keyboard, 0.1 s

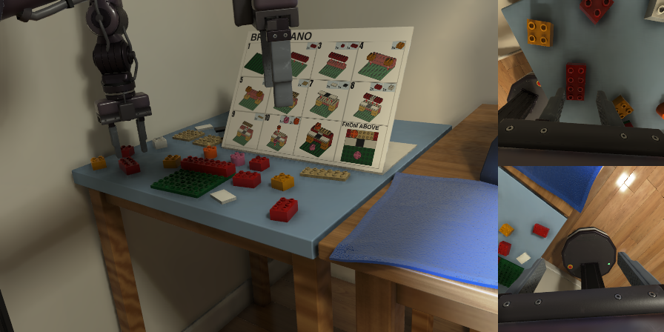R 24 118 588, 0 100 0, 6 0 -100, 110. L -299 318 1023, 0 100 0, 89 0 46, 47. Base. Camera 1129, -3 35 94, 100 9 0

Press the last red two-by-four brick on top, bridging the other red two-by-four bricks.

L> a3 f1 w1
